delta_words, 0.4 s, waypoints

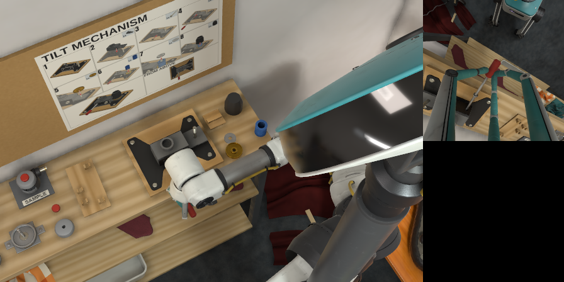R -74 1568 599, -2 100 4, -88 0 -48, 9, tips 0 -20 198, 3 5 198, -4 5 198. Base. Camera 1610, 0 89 46, 100 0 0

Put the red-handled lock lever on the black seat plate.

R left 8 away 17 ccw 1 open 15t500524492i474482485m525484486 B500500500
